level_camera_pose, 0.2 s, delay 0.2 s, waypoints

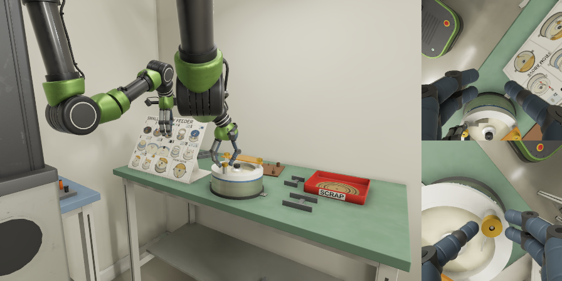R 51 274 913, -4 100 -3, -96 -5 -29, 30, tips 0 -24 145, 12 23 147, -12 23 147. L -173 166 994, 0 100 0, 9 0 100, 30, tips 0 24 146, 12 -24 147, -12 -23 147. Base. Camera 409, 0 20 98, 100 1 0
R513568478496600497404495471030t500500500i500500500m500500500 L457541499500600500509500600030t500500500i500500500m500500500 B500500500

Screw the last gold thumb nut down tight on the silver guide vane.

R513568478498600497436496424031m500501500 L457541499501600499510501599031
